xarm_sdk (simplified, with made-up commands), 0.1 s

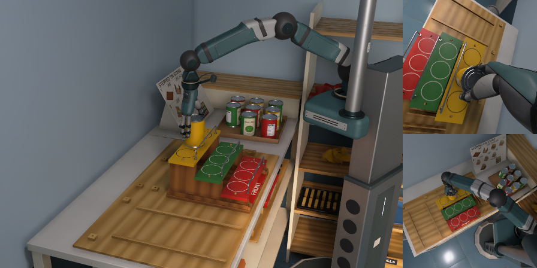R 383 501 261, 7 -60 -80, -9 79 -60, 84, tips 18 32 127, 24 130 110, 4 133 117. Base. Camera -896 1641 969, 68 -61 -41, -67 -75 1
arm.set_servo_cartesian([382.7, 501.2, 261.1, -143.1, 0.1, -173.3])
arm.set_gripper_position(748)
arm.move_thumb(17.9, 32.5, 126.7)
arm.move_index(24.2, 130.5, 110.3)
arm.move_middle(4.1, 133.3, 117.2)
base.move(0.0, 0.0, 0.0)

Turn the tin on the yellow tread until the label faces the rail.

arm.set_servo_cartesian([382.8, 501.5, 265.9, -143.0, 0.1, -173.4])
arm.set_gripper_position(612)
arm.move_thumb(20.4, 59.2, 118.3)
arm.move_index(22.9, 119.9, 117.2)
arm.move_middle(4.0, 133.1, 117.3)
